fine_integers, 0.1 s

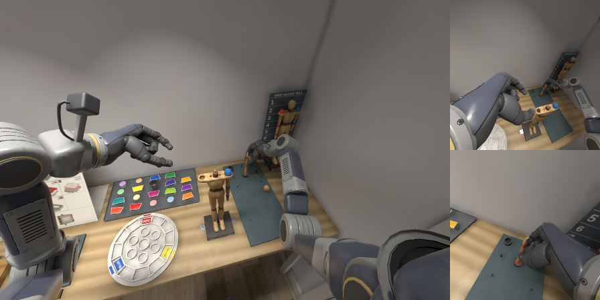R 649 -246 914, -1 42 -91, 100 2 0, 1, tips 15 36 124, 16 59 126, 7 44 67, -10 40 59, -21 39 54. L 427 52 1243, 0 -70 -71, -100 0 0, 23, tips 15 -20 124, 15 -74 126, 6 -43 74, -10 -40 66, -22 -39 59. Base. Camera 115 -18 1529, 71 -16 -69, -21 -98 0
64948,-24607,91447,-19551,-20035,-4306,93,1477,3568,12441,1566,5899,12551,658,4422,6700,-955,4008,5926,-2107,3949,5395,42721,5166,124279,17623,-17627,7267,2325,1481,-2009,12412,1523,-7351,12557,587,-4317,7409,-957,-4027,6619,-2166,-3888,5922,0,0,0

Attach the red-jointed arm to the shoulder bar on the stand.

64973,-24602,92204,-19552,-20036,-4306,0,1596,4828,12064,1757,4670,12143,654,4415,6530,-960,4065,5749,-2104,4050,5231,42779,5174,125073,17622,-17626,7268,2327,1479,-1954,12438,1511,-7296,12555,578,-4336,7439,-958,-4031,6632,-2147,-3890,5893,9,13,0
